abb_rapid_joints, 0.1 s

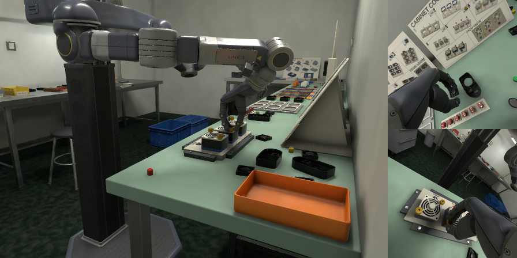R joints 1 88 -90 32 115 -115 -132, 515 -55 69, 0 0 -100, -98 20 0, 11, tips 15 34 125, 25 60 126, 7 60 126, -10 40 66, -22 39 60. L joints 91 74 -76 106 70 -71 12, 450 405 98, 0 0 -100, -100 0 0, 22, tips 16 -28 125, 24 -65 125, 6 -65 125, -10 -40 66, -22 -40 59. Torso joints 480. Base. Camera 775 -791 267, -45 85 -26, 88 47 0
T_ROB_R: MoveAbsJ [0.9,87.7,-90.2,31.6,115.5,-114.5,-132.1], vmax, fine, tool0;
T_ROB_R: g_MoveTo 10.9;
T_ROB_R: Set_thumb [14.6,33.6,124.7];
T_ROB_R: Set_index [24.6,59.6,126.5];
T_ROB_R: Set_middle [6.5,59.5,126.0];
T_ROB_R: Set_ring [-10.0,40.4,66.3];
T_ROB_R: Set_little [-21.5,38.8,59.8];
T_ROB_L: MoveAbsJ [90.5,74.0,-76.1,106.1,70.5,-70.9,12.0], vmax, fine, tool0;
T_ROB_L: g_MoveTo 22.3;
T_ROB_L: Set_thumb [15.6,-28.1,124.7];
T_ROB_L: Set_index [23.7,-65.4,125.3];
T_ROB_L: Set_middle [6.3,-65.4,124.8];
T_ROB_L: Set_ring [-9.8,-40.2,66.1];
T_ROB_L: Set_little [-21.6,-39.6,59.4];
Set_torso [479.8];
Set_base [0.0,0.0,0.0];

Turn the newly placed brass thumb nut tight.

T_ROB_R: MoveAbsJ [1.2,87.6,-90.0,31.8,115.6,-114.2,-131.2], vmax, fine, tool0;
T_ROB_R: g_MoveTo 0.0;
T_ROB_R: Set_thumb [15.6,37.5,123.2];
T_ROB_R: Set_index [23.1,54.7,124.9];
T_ROB_R: Set_middle [6.5,57.1,124.5];
T_ROB_R: Set_ring [-10.0,40.5,66.0];
T_ROB_R: Set_little [-21.1,39.3,59.4];
T_ROB_L: MoveAbsJ [90.4,74.0,-76.1,106.1,70.4,-70.9,12.1], vmax, fine, tool0;
T_ROB_L: g_MoveTo 21.9;
T_ROB_L: Set_thumb [15.5,-28.2,124.7];
T_ROB_L: Set_index [23.7,-65.3,125.3];
T_ROB_L: Set_middle [6.3,-65.6,124.9];
T_ROB_L: Set_ring [-9.8,-40.1,65.6];
T_ROB_L: Set_little [-21.0,-39.6,58.9];
Set_base [-0.1,0.1,0.0];
